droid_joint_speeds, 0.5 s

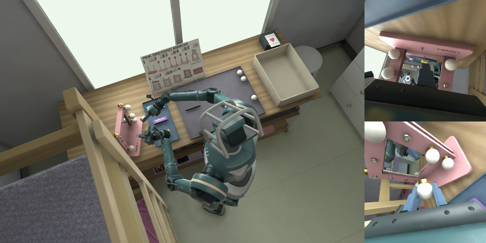R joints 45 28 -47 74 86 -44 9, 621 -77 147, 45 74 -50, 28 -65 -71, 34. L joints 37 1 -56 74 -22 -72 -109, 606 21 92, 82 17 -55, -21 98 -1, 0. Torso joints 421. Base. Camera -21 467 1800, 22 -35 -91, -90 -43 -6

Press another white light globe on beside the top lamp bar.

[0.00, 0.00, 0.00, 0.00, 0.00, 0.00, 0.00, 1.00, -0.01, 0.01, 0.00, 0.00, 0.01, 0.00, 0.00, 1.00, 0.000, 0.000, 0.000, 0.000]
